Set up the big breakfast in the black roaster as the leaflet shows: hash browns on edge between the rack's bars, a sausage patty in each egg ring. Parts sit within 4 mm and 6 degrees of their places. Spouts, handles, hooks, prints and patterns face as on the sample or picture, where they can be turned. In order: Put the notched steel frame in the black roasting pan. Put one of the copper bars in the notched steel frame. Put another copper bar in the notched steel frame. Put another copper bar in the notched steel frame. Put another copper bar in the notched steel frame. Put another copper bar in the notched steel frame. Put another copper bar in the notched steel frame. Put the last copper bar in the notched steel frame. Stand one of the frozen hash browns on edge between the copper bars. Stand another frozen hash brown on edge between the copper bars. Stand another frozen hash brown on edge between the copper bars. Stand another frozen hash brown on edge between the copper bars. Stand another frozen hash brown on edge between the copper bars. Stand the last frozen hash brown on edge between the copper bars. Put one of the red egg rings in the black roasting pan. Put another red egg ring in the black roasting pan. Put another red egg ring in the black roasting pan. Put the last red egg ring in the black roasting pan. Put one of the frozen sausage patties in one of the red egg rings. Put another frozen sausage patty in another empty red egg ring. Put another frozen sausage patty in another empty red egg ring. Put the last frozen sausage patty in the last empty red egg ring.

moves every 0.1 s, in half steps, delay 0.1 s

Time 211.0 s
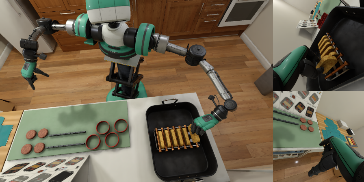C559 R349660363501600499455499411065t515493625i515601625m506544574r490540566l479539560e337636464 L579685295490589456598518514006t517470624i516442626m507455564r490457557l478459551e583639394

L500504500500502500500
L501510499499504499500
L500518497496506496500t500490497
L500524497494508495500
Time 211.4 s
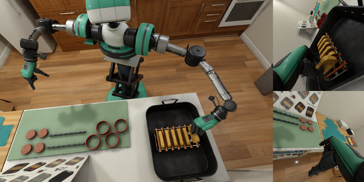C559 R349660363501600499455499411065t515493625i515601625m506544574r490540566l479539560e337636464 L579686295490589456598517512006t517470624i516442626m507455564r490457557l478459551e582640394

L499530499496506496500
L500530500
L499528501
L499526501
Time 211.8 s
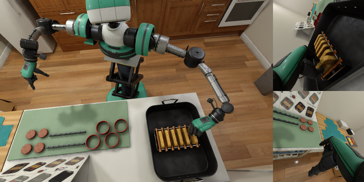C559 R349660363501600499455499411065t515493625i515601625m506544574r490540566l479539560e337636464 L579692294490588454599515508006t516470624i516442626m507455564r490457557l478459551e582642393

L497522500
L499518499t500493498i501507498
L500510500t500498499i500502499
Lt500501500i500499500
